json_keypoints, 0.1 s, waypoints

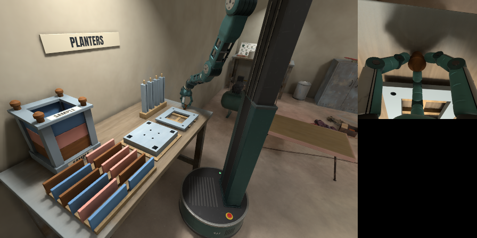R 274 -384 794, 0 0 -100, -64 77 0, 31, tips 0 -25 153, 20 12 153, -20 12 153. Base. Camera 301 893 1398, 1 -87 -50, -100 -5 6
{"arm": {"points": [273.8, -384.6, 913.9, 290.2, -404.2, 793.9, 257.7, -364.7, 793.9], "thumb": [0.0, -24.6, 152.6], "index": [20.4, 11.8, 152.9], "middle": [-20.4, 11.8, 152.9]}, "base": [0.0, 0.0, 0.000]}

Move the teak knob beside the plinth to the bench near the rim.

{"arm": {"points": [273.4, -384.7, 913.8, 291.3, -405.3, 793.8, 256.5, -363.6, 793.7], "thumb": [0.0, -25.7, 152.6], "index": [22.4, 12.8, 152.9], "middle": [-22.4, 12.8, 152.9]}}
